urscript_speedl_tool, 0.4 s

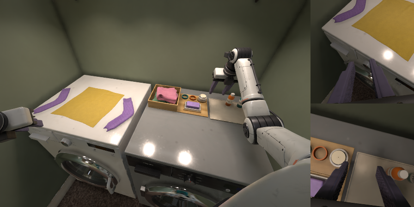R 358 428 614, 6 93 36, 99 0 -15, 60. L -438 356 301, -31 74 59, 89 0 46, 32. Head -27 40. Camera 522, 0 64 77, 100 0 0

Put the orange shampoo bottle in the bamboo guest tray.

speedl(in_tool([-0.010, 0.193, -0.050, -0.12, 0.01, 0.33]), a=5) # right
rq_move(135) # right
speedl(in_tool([0.000, 0.000, 0.000, 0.00, 0.00, 0.00]), a=5) # left
rq_move(192) # left
set_head([0.00, 0.00])
